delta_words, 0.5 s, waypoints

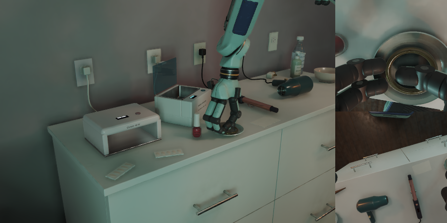R 542 38 1039, 0 100 0, -97 0 -26, 152, tips 0 -92 177, 15 90 178, -15 90 178. L 168 444 989, -10 99 -9, 73 14 67, 10, tips 0 17 158, 15 -15 160, -15 -15 160. Camera 457, -1 35 94, 100 3 0

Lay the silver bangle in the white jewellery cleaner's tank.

R right 0 L right 3 down 4 away 2 tipaway 0 open 1t500499500i500500500m500500500
